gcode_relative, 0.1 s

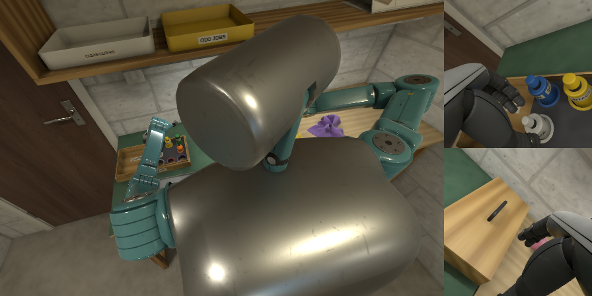R 430 -240 1004, 0 0 -100, 100 0 0, 96, tips 15 -12 123, 21 106 124, 4 106 125. L 616 301 883, -1 0 -100, -71 -71 1, 43, tips 15 -18 124, 21 -75 125, 4 -76 126. Base. Camera -124 124 1609, 65 -14 -75, -27 -96 -6

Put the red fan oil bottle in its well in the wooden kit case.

T2 G91 G1 X-9.3 Y-11.4 Z5.8 A0.0 B0.0 C-1.5 S43.4
